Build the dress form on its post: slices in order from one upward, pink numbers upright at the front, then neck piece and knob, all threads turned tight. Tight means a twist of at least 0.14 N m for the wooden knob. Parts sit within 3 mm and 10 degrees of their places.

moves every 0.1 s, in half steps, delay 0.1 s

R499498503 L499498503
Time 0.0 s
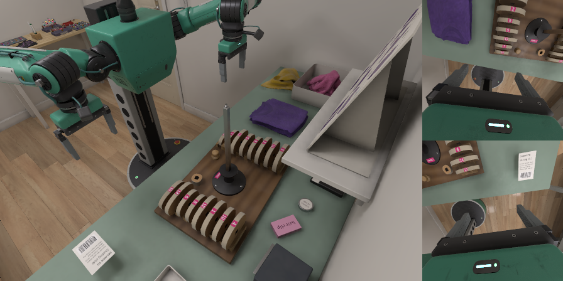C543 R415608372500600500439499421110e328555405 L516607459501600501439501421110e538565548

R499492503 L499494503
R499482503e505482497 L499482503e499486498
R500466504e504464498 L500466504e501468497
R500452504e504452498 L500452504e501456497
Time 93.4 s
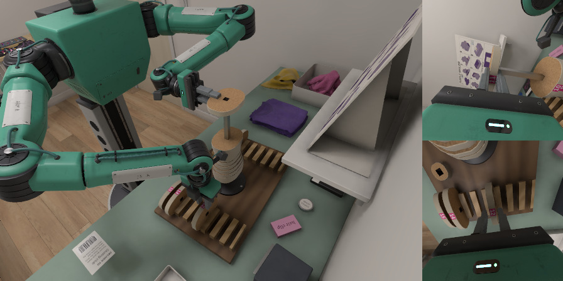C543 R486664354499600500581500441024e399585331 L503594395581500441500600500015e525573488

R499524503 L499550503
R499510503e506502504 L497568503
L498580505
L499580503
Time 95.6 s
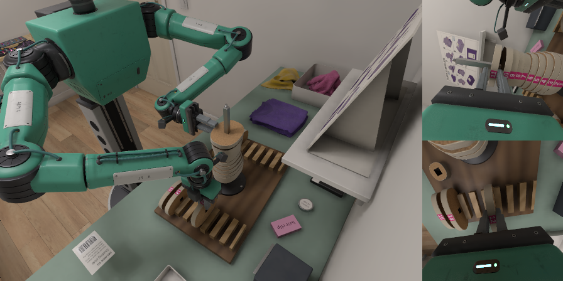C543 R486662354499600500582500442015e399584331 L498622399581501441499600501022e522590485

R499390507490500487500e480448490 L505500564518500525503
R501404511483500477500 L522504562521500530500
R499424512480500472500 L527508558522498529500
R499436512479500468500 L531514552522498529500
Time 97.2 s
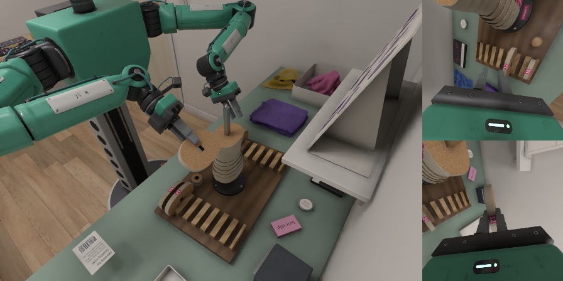C543 R485601363569552450542414470015e382563326 L519641434537588472428547551024e531580536

R503442525477500469500 L508538512521500532500
R510444537477500469500 L503538507521500532500
R517450547477500469500 L500538504522500529500e502508471
R531464563480500472500 L499544503520500528500e501512469
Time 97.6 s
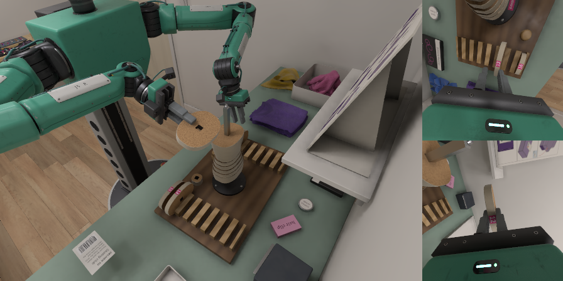C543 R486590368578529444523404483015e386562327 L521649436518597485420523556024e531582534

R545476578485500476500 L496548502518500525500
R553490586487500482500 L497544503511500515500
R552498584490500487500e607510556 L499532503505500506500
R545510574491500491500e590512553 L499518503
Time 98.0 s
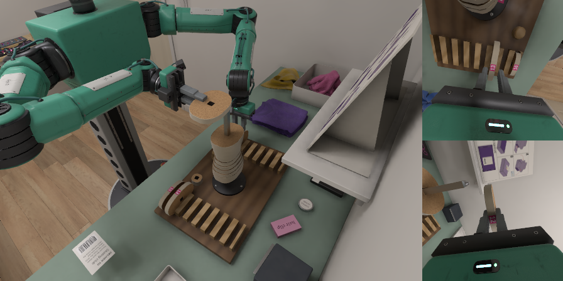C543 R495585383581508442506400496015e407563335 L521658436501600497418502557024e531585528

R533518557494500492500e570516547
R519524535
R507520515
R499514503
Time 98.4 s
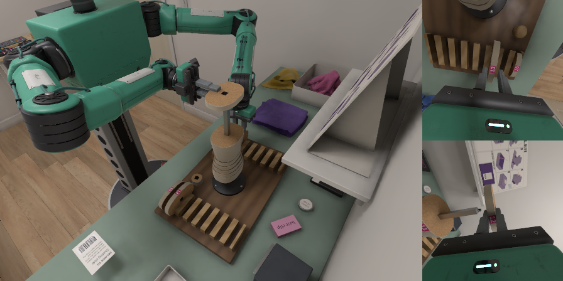C543 R503589395581500441500400500015e423566345 L521661436500600498418501557024e531586528

hold
hold
R497498499499500498500
hold
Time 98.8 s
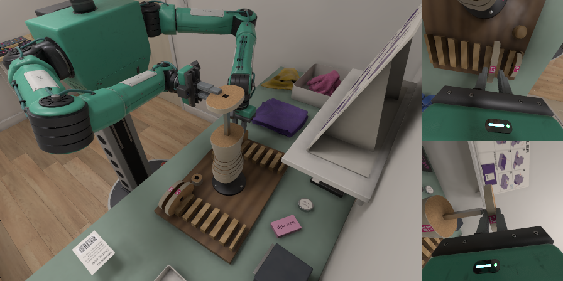C543 R504591396581500442500400500015e424567346 L521661436500600498418501557024e531586528

hold
hold
hold
L496498500
R496496500 L495498498
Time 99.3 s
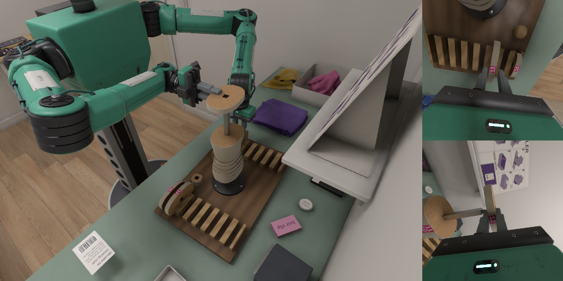C543 R504591396581500442500400500015e424568346 L521661436500600498418501557024e531586528

hold
hold
hold
R497510499 L498506501
R497522499 L497516499
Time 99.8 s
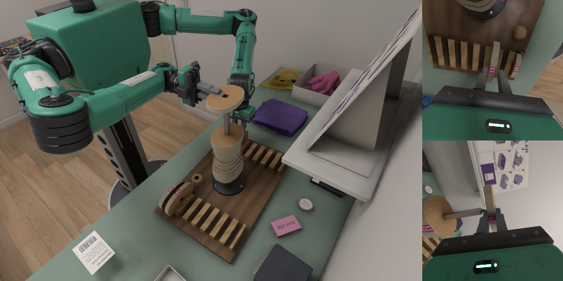C543 R503591395581500442500400500015e423567346 L521661436500600498418501557024e531586527

R497530499 L497530499
R498536501 L498540501500502500500
R498552501e505530502 L496536502
R497570499e508536507 L496524500e499512494
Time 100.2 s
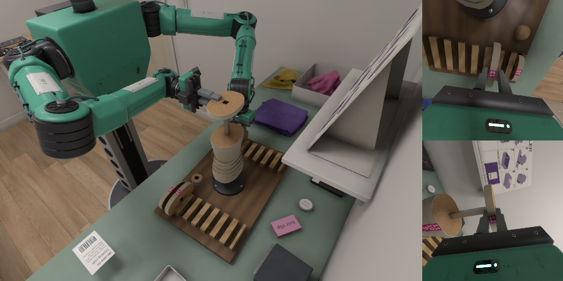C543 R504597395581499442499400500015e424572346 L521667436500600498418501558024e531589527

R496582500e508548507 L497510499
R496578500e505550506
R496560500e506536508
R496542500
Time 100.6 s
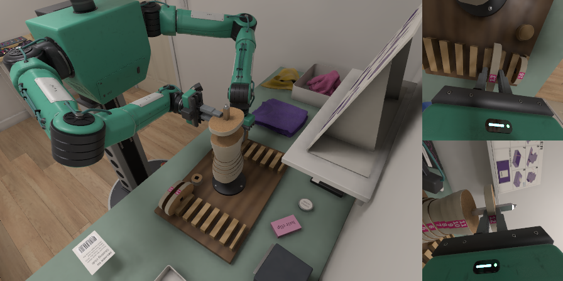C543 R504612395581499442499400501015e426580348 L521670436500600498418501558024e531590526

R497518499
hold
hold
R496498500500500500510 L497498499500500500484
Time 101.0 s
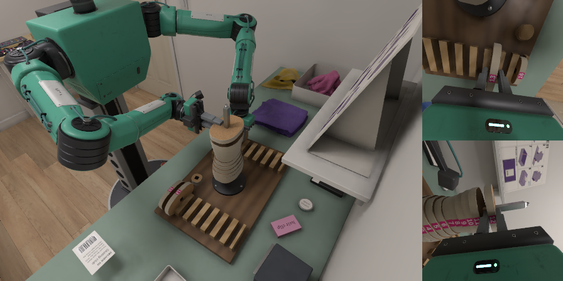C543 R504618395581499442500400500015e426584348 L521670436500600498418501558024e531591526

R496498500500500500506
hold
L496498502
hold
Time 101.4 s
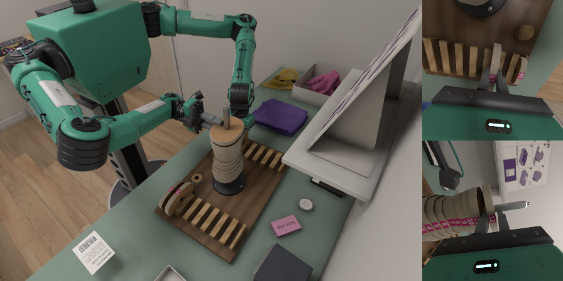C543 R504619395581500442500400500022e426584348 L521670436500600498418501558015e531591526

hold
hold
R484496509 L498482501
R469496519500500500500 L498460501
R449496528502500504500 L497426499
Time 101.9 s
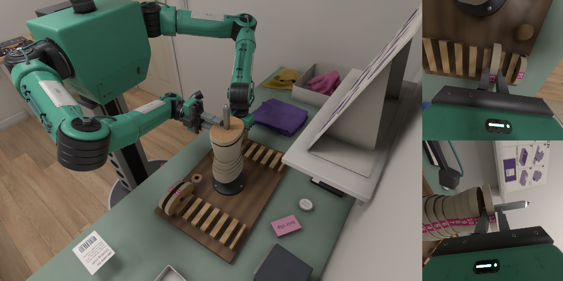C543 R503619396581500442500400500022e426584348 L521669436500600498418501558015e531590526

R437496525505500506500e493508494 L497402499
R435498501512500516500e470498474 L498388496495500494500
R439500473519500527503e444488455 L499390494491500486500
R446504459522502529500e431484446 L500406491485500478500
